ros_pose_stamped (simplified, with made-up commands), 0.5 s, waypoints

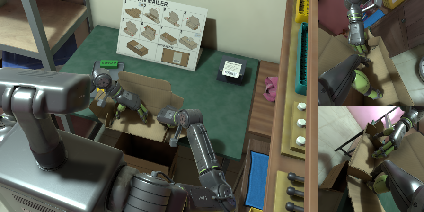R 522 -117 861, 39 1 -92, 16 98 7, 0, tips 14 40 123, 21 51 124, 7 53 124, -10 43 56, -22 41 51. L 488 30 881, 0 0 -100, -23 97 0, 93, tips 17 8 123, 24 -106 124, 6 -95 128, -10 -40 66, -21 -39 60. Base. Camera -257 -344 1889, 63 22 -75, 35 -94 2
right_pose: {position: {x: 0.5217, y: -0.1173, z: 0.8615}, orientation: {x: 0.088, y: 0.977, z: 0.020, w: 0.196}}
right_gripper: {position: 0.0000}
right_thumb: {thumb_x: 0.0143, thumb_y: 0.0398, thumb_z: 0.1230}
right_index: {index_x: 0.0208, index_y: 0.0508, index_z: 0.1242}
right_middle: {middle_x: 0.0070, middle_y: 0.0532, middle_z: 0.1236}
right_ring: {ring_x: -0.0099, ring_y: 0.0430, ring_z: 0.0562}
right_little: {little_x: -0.0215, little_y: 0.0414, little_z: 0.0511}
left_pose: {position: {x: 0.4880, y: 0.0302, z: 0.8807}, orientation: {x: 0.117, y: -0.993, z: 0.001, w: 0.002}}
left_gripper: {position: 0.0933}
left_thumb: {thumb_x: 0.0174, thumb_y: 0.0079, thumb_z: 0.1233}
left_index: {index_x: 0.0237, index_y: -0.1060, index_z: 0.1242}
left_middle: {middle_x: 0.0055, middle_y: -0.0947, middle_z: 0.1279}
left_ring: {ring_x: -0.0096, ring_y: -0.0404, ring_z: 0.0656}
left_little: {little_x: -0.0212, little_y: -0.0393, little_z: 0.0597}
base: {forward: 0.0000, left: 0.0000, turn_left: 0.000}

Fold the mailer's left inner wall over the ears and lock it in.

right_pose: {position: {x: 0.5199, y: -0.1197, z: 0.8486}, orientation: {x: 0.088, y: 0.981, z: 0.013, w: 0.170}}
right_thumb: {thumb_x: 0.0217, thumb_y: 0.0650, thumb_z: 0.1109}
right_index: {index_x: 0.0195, index_y: 0.0361, index_z: 0.1170}
right_middle: {middle_x: 0.0051, middle_y: 0.0414, middle_z: 0.1177}
right_ring: {ring_x: -0.0102, ring_y: 0.0425, ring_z: 0.0557}
right_little: {little_x: -0.0209, little_y: 0.0413, little_z: 0.0511}
left_pose: {position: {x: 0.4696, y: 0.0752, z: 0.9469}, orientation: {x: 0.201, y: -0.980, z: 0.005, w: -0.001}}
left_gripper: {position: 0.0960}
left_thumb: {thumb_x: 0.0153, thumb_y: 0.0117, thumb_z: 0.1233}
left_index: {index_x: 0.0237, index_y: -0.1057, index_z: 0.1239}
left_middle: {middle_x: 0.0066, middle_y: -0.1057, middle_z: 0.1257}
left_ring: {ring_x: -0.0097, ring_y: -0.0400, ring_z: 0.0662}
left_little: {little_x: -0.0205, little_y: -0.0388, little_z: 0.0598}
base: {forward: -0.0001, left: 0.0000, turn_left: -0.001}
